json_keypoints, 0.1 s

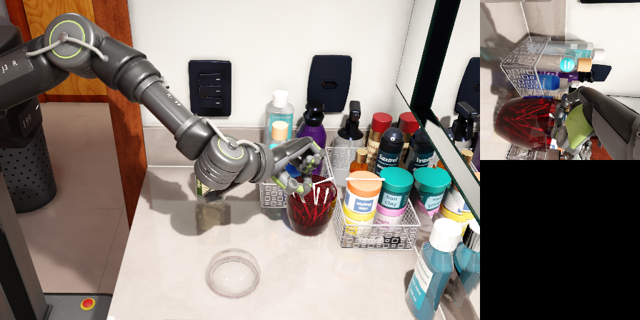R 695 -192 102, 77 -10 -63, 31 92 23, 0, tips 18 35 98, 24 50 99, 6 50 71, -12 46 64, -26 44 58. Camera 552 -874 630, 1 82 -58, 100 0 1
{"arm": {"points": [602.4, -179.9, 177.9, 691.7, -201.1, 99.9, 697.8, -182.6, 104.5], "thumb": [18.2, 35.1, 97.8], "index": [24.4, 50.1, 99.5], "middle": [6.3, 50.0, 71.0], "ring": [-12.2, 46.4, 63.8], "little": [-26.2, 43.6, 58.4]}}

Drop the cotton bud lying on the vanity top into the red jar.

{"arm": {"points": [601.8, -179.8, 178.7, 690.6, -202.4, 100.4, 697.8, -180.9, 105.8], "thumb": [18.2, 32.1, 97.8], "index": [25.4, 56.1, 100.5], "middle": [6.3, 50.0, 71.1], "ring": [-12.2, 45.7, 63.1], "little": [-26.2, 43.6, 58.5]}}
